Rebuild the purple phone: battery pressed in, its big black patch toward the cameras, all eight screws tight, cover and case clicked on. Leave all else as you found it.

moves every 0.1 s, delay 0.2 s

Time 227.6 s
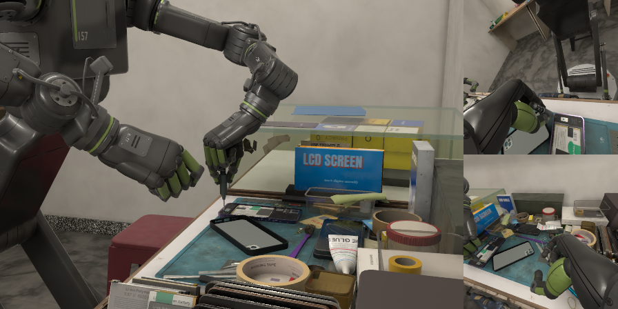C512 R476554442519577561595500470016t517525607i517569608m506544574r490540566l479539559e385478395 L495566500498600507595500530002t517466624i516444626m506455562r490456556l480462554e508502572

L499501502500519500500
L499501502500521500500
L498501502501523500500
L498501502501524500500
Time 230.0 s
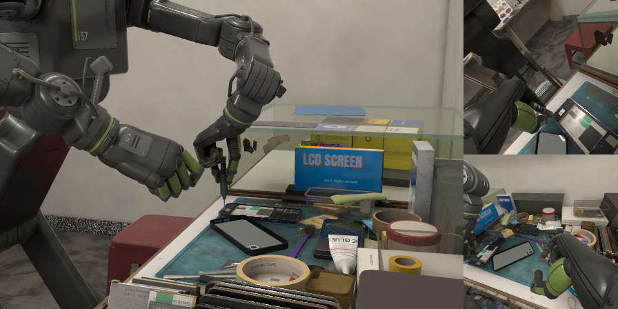C512 R476554442519577561595500470016t517525607i517569608m506544574r490540566l479539559e385478395 L494566501504600505582500443002t517466624i516444626m506455562r490456556l480462554e505498552

L499501502500514500500
L499501502500518500500
L499501502500520500500
L499501502500519500500e496502493
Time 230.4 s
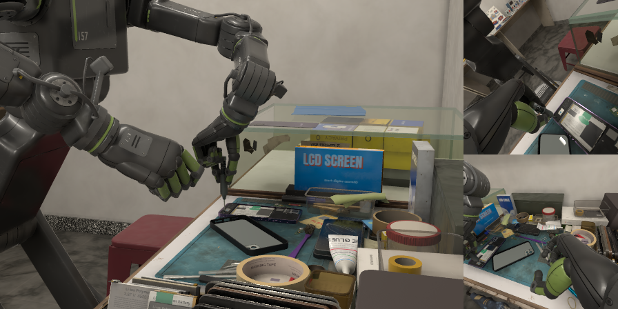C512 R476554442519577561595500470016t517525607i517569608m506544574r490540566l479539559e385478395 L494566501505600505571500430002t517466624i516444626m506455562r490456556l480462554e504497549

L499501502500516500500e495508495
L499501502500510500500
hold
hold
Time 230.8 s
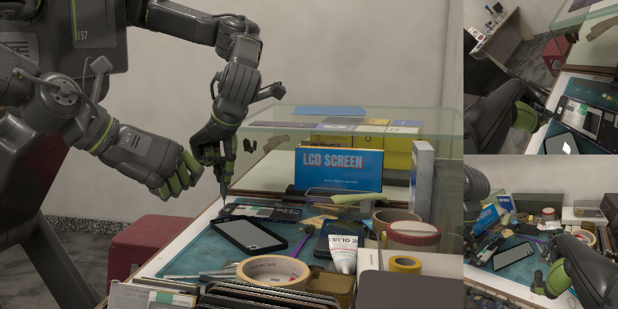C512 R476554442519577561595500470016t517525607i517569608m506544574r490540566l479539559e385477395 L494566501506600503555500416002t517466624i516444626m506455562r490456556l480462554e503498548

hold
hold
hold
hold
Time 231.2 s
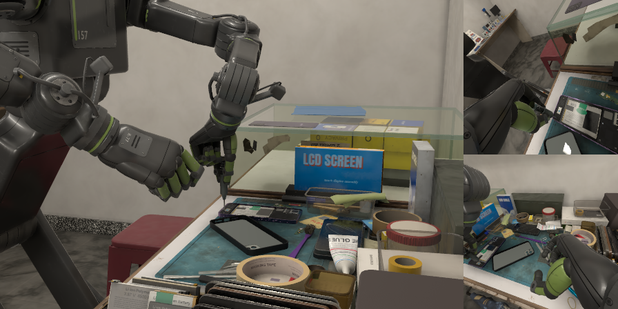C512 R476554442519577561595500470016t517525607i517569608m506544574r490540566l479539559e385477395 L494566501506600503553500415002t517466624i516444626m506455562r490456556l480462554e503498547

hold
hold
hold
hold
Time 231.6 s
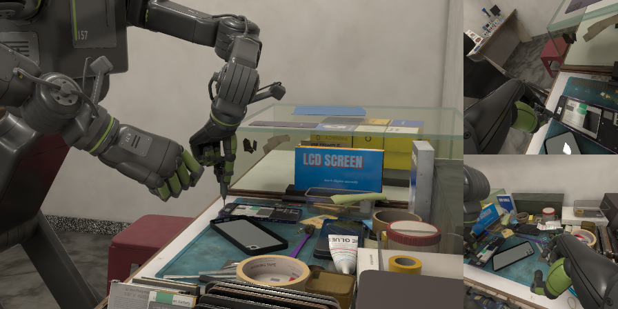C512 R476554442519577561595500470016t517525607i517569608m506544574r490540566l479539559e385477395 L494566501506600503553500415002t517466624i516444626m506455562r490456556l480462554e503498547

hold
L499501502500506500500
L500501502500513500500
L499501502500519500500e497506496
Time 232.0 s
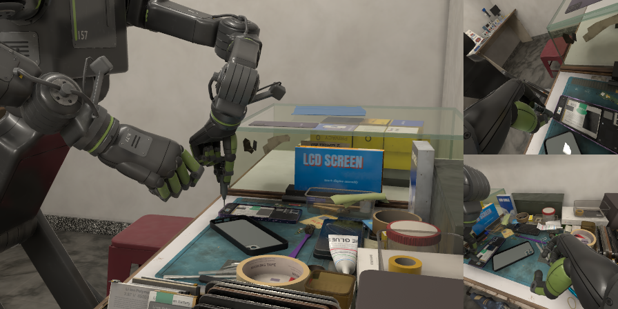C512 R476554442519577561595500470016t517525607i517569608m506544574r490540566l479539559e385477395 L494566501506600503553500415002t517466624i516444626m506455562r490456556l480462554e503498547

L499501502500521500500
L499500502500519500500
L500500502500516499500
L500500502500509500500
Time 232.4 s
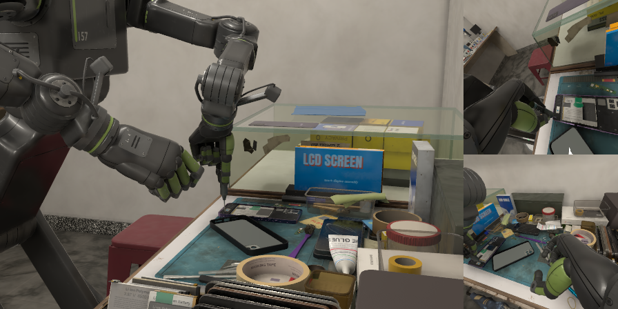C512 R476554442519577561595500470016t517525607i517569608m506544574r490540566l479539559e385478395 L494566502507600501525500403002t517466624i516444626m506455562r490456556l480462554e503499546

hold
hold
hold
L499498501
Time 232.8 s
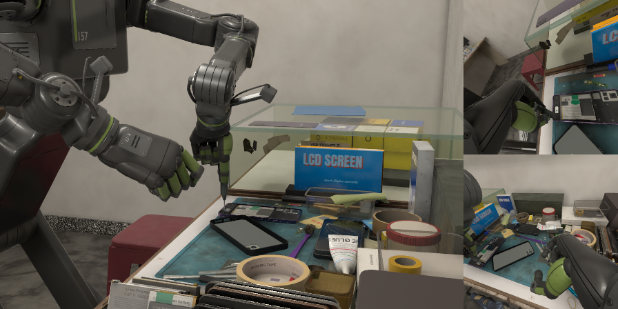C512 R476554442519577561595500470016t517525607i517569608m506544574r490540566l479539559e385478395 L495566502507600501517500401002t517466624i516444626m506455562r490456556l480462554e503498546

L499496501
L499493501
L500492501
L500494501500494500500
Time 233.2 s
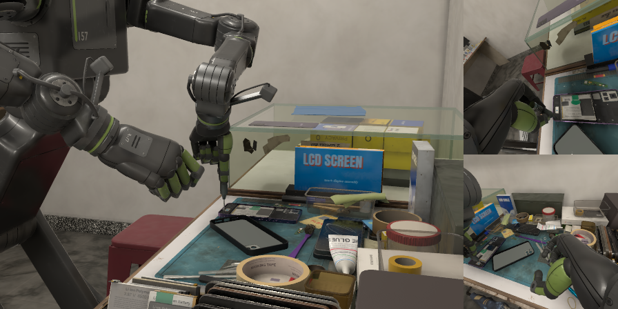C512 R476554442519577561595500470016t517525607i517569608m506544574r490540566l479539559e385478395 L494565502507600501517500401002t517466624i516444626m506455562r490456556l480462554e503498546

L499497501500487500500
L499499500500479500500
L499498500500471500500
L499498500500464500500e503498507
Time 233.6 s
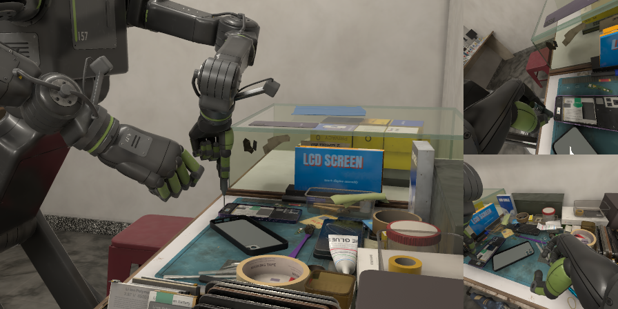C512 R476554442519577561595500470016t517525607i517569608m506544574r490540566l479539559e385478395 L494563502506600502535500406002t517466624i516444626m506455562r490456556l480462554e503498547

L499499500500458500500e506492510
L501498499500455499500
L501499500500455500500
L500500500499455500500
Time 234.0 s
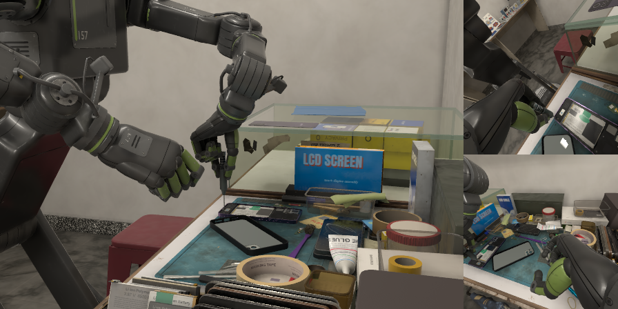C512 R476554442519577561595500470016t517525607i517569608m506544574r490540566l479539559e385477395 L494563501505600506576500435002t517466624i516444626m506455562r490456556l480462554e505497550

L500501500499456500500
L500500501500461500500
L500500501500467500500
L500500500499475500500
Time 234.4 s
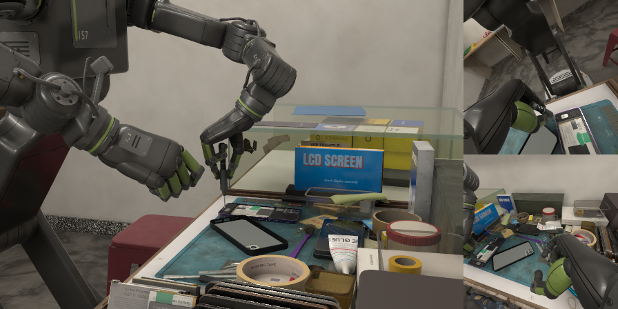C512 R476554443519577561595500470016t517525607i517569608m506544574r490540566l479539559e385477395 L495564501500600508600500502002t517466624i516444626m506455562r490456556l480462554e508500565

L500500501499483500500
L500500501500491500500
hold
hold
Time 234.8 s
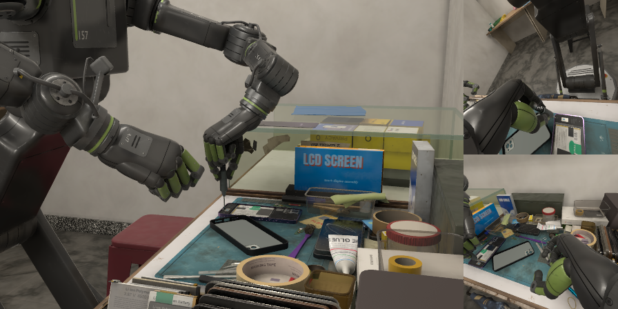C512 R476554442519577561595500470016t517525607i517569608m506544574r490540566l479539559e385477395 L495564500498600507596500529002t517466624i516444626m506455562r490456556l480462554e508501572

hold
L499501501499500500500
L499503501499500501500
L499503502
L499502501
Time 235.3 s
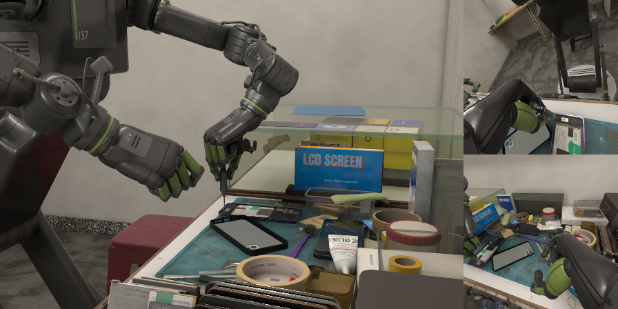C512 R476554442519577561595500470016t517525607i517569608m506544574r490540566l479539559e385477395 L495565500498600506595500530002t517466624i516444626m506455562r490456556l480462554e508502573

L500501501
L500501501
hold
L499501501
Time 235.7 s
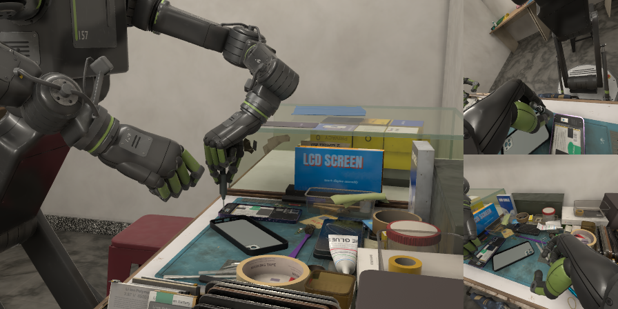C512 R476554442519577561595500470016t517525607i517569608m506544574r490540566l479539559e385477395 L495566500497600506595501530002t517466624i516444626m506455562r490456556l480462554e508503573

hold
hold
hold
hold
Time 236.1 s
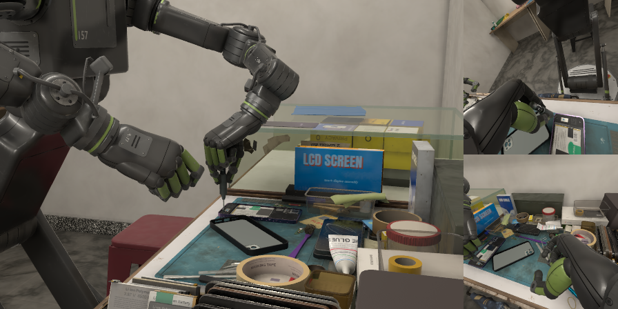C512 R476554442519577561595500470016t517525607i517569608m506544574r490540566l479539559e385477395 L495566500497600506595501530002t517466624i516444626m506455562r490456556l480462554e508503572

L499501502499507500500
L499501502499514500500
L499501502500518500500
L499501502501521500500
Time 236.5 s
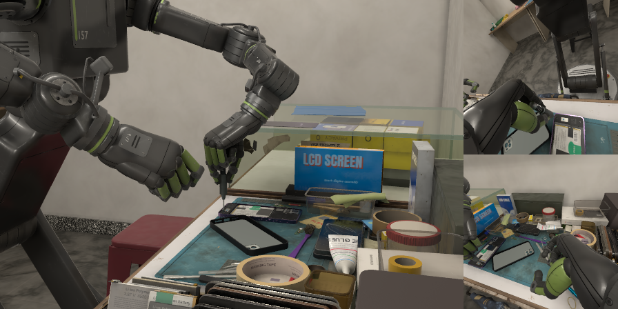C512 R476554442519577561595500470016t517525607i517569608m506544574r490540566l479539559e385477395 L495566500497600506596501526002t517466624i516444626m506455562r490456556l480462554e508503572

L499501502500522500500
L499501502500523500500
L499501502500523500500
L499501502500522499500
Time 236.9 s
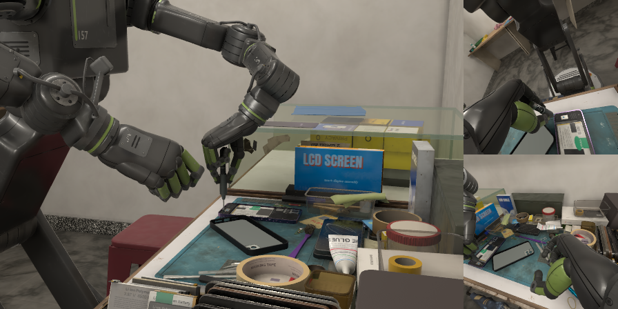C512 R476554442519577561595500470016t517525607i517569608m506544574r490540566l479539559e385477395 L495566500499600506600502498002t517466624i516444626m506455562r490456556l480462554e507502564

L499501502500522499500
L499501502500523500500
L499501502500523500500
L499501503500523500500
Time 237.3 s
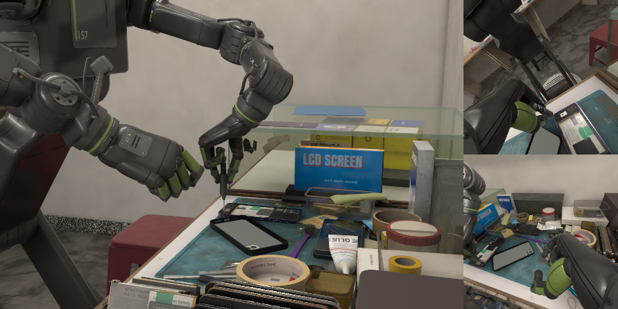C512 R476554442519577561595500470016t517525607i517569608m506544574r490540566l479539559e385477395 L494566501501600506594501465002t517466624i516444626m506455562r490456556l480462554e506500556

L499501503500522500500
L499501502500522500500
L500501502501520500500
L499501502500516500500
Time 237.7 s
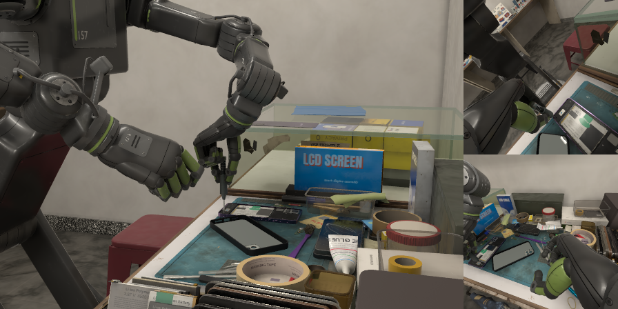C512 R476554442519577561595500470016t517525607i517569608m506544574r490540566l479539559e385477395 L494566501503600505578501437002t517466624i516444626m506455562r490456556l480462554e504499551

L499501502500510500500
hold
Le498505499
hold
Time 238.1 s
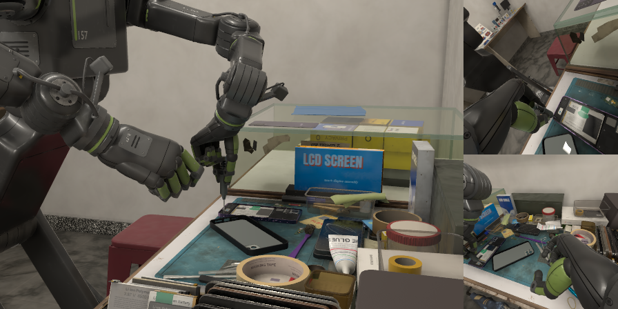C512 R476554442519577561595500470016t517525607i517569608m506544574r490540566l479539559e385477395 L494566501504600505561501421002t517466624i516444626m506455562r490456556l480462554e503497547

hold
hold
hold
hold
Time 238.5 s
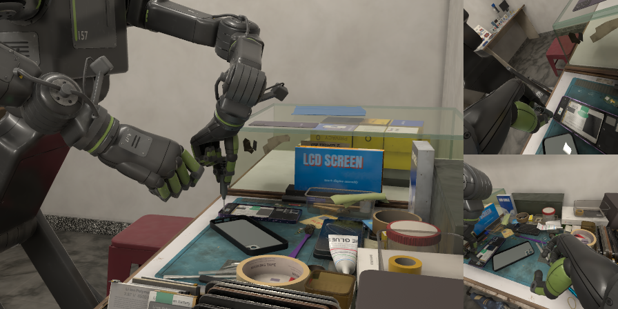C512 R476554442519577561595500470016t517525607i517569608m506544574r490540566l479539559e385477395 L494566501504600505561502420002t517466624i516444626m506455562r490456556l480462554e503498547

hold
hold
hold
hold
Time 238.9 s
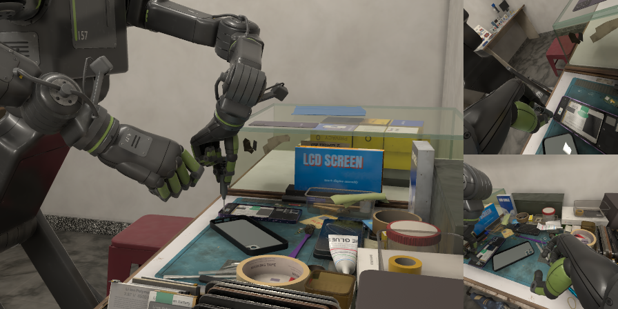C512 R476554442519577561595500470016t517525607i517569608m506544574r490540566l479539559e385477395 L494566501504600505561502420002t517466624i516444626m506455562r490456556l480462554e503498547

hold
hold
L500501502500506500500
L500501502500512500500
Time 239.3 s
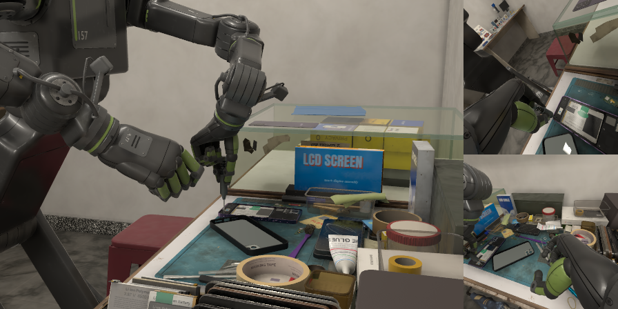C512 R476554442519577561595500470016t517525607i517569608m506544574r490540566l479539559e385477395 L494566501504600505561502420002t517466624i516444626m506455562r490456556l480462554e503498547

L499501501500516500500e496505495
L499501502500518499500
L499501502500519500500
L500500502500519500500
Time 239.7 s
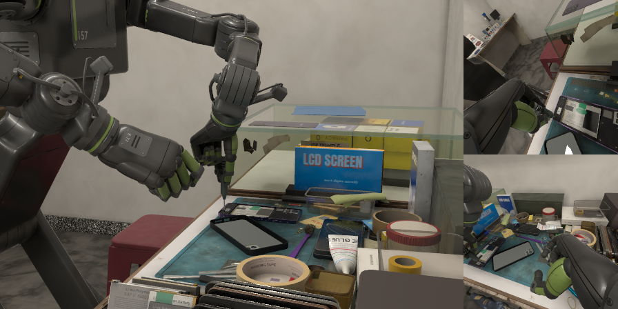C512 R476554442519577561595500470016t517525607i517569608m506544574r490540566l479539559e385477395 L494566501505600504545502411002t517466624i516444626m506455562r490456556l480462554e503499546

L499501502500517500500e498502497
L499501502500514500500
L499500502500508500500
Le498505499
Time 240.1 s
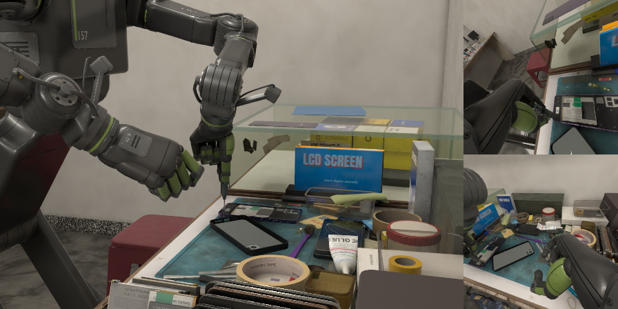C512 R476554442519577561595500470016t517525607i517569608m506544574r490540566l479539559e385477395 L495566502506600503524501403002t517466624i516444626m506455562r490456556l480462554e502498545

L499501501500501500500
hold
hold
hold
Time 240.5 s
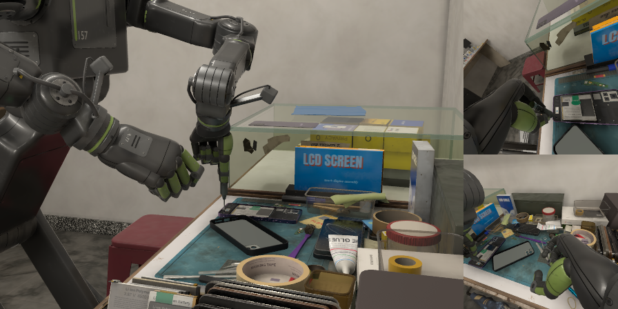C512 R476554442519577561595500470016t517525607i517569608m506544574r490540566l479539559e385477395 L495566502506600503516502401002t517466624i516444626m506455562r490456556l480462554e502499545

hold
hold
hold
hold
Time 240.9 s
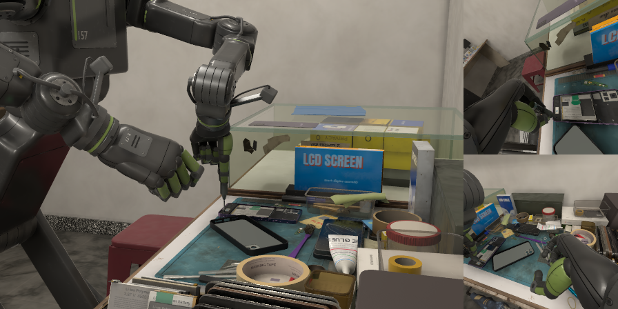C512 R476554442519577561595500470016t517525607i517569608m506544574r490540566l479539559e385477395 L495566502506600503516502401002t517466624i516444626m506455562r490456556l480462554e502499545

hold
hold
L500500501500506500500
L500500501500513500500
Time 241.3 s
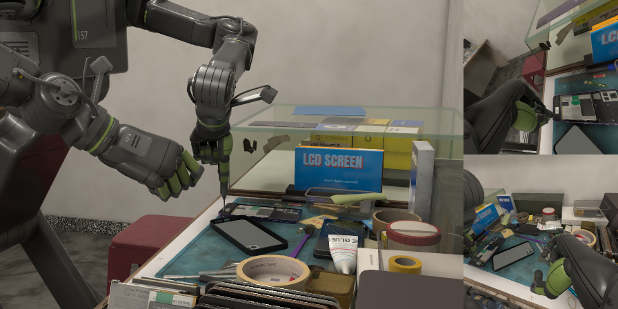C512 R476554442519577561595500470016t517525607i517569608m506544574r490540566l479539559e385477395 L495566502506600503516502401002t517466624i516444626m506455562r490456556l480462554e502499545

L499501501499518500500e499503500
L499501502499520500500
L499500502500519500500e500502501
L500500502500516500500e500504502
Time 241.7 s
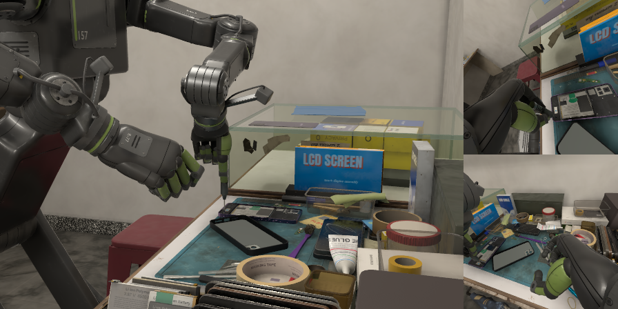C512 R476554442519577561595500470016t517525607i517569608m506544574r490540566l479539559e385477395 L495566502507600501500501400002t517466624i516444626m506455562r490456556l480462554e502499545

L500501501500510500500
hold
L499500501
hold
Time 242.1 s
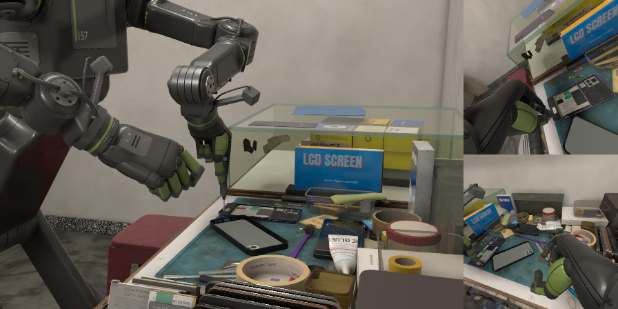C512 R476554442519577561595500470016t517525607i517569608m506544574r490540566l479539559e385477395 L495566502507600500478501402002t517466624i516444626m506455562r490456556l480462554e502500546

hold
hold
hold
hold
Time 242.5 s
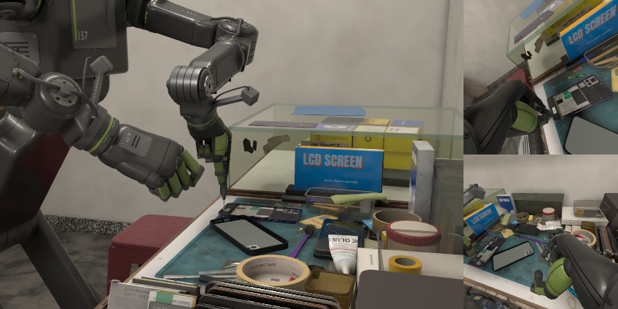C512 R476554442519577561595500470016t517525607i517569608m506544574r490540566l479539559e385477395 L495566502507600500477501403002t517466624i516444626m506455562r490456556l480462554e502500546

hold
hold
hold
hold
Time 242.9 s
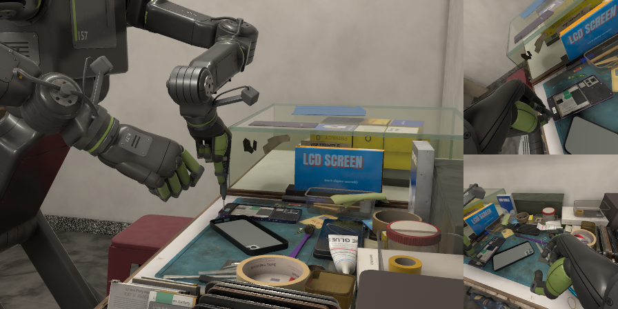C512 R476554442519577561595500470016t517525607i517569608m506544574r490540566l479539559e385477395 L495566502507600500477501403002t517466624i516444626m506455562r490456556l480462554e502500546

L500500502500506500500
L500500502500513500500e501500503
L500500502500518500500
L500500502500520500500
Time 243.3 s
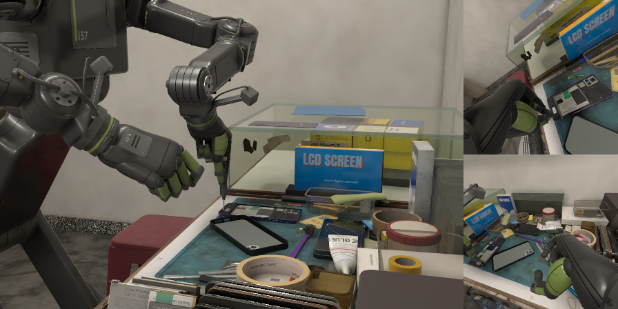C512 R476554442519577561595500470016t517525607i517569608m506544574r490540566l479539559e385477395 L495566502507600499472501404002t517466624i516444626m506455562r490456556l480462554e503500547

L500500501500519500500
L500500501500516500500
L500500501500510500500e502492499
hold
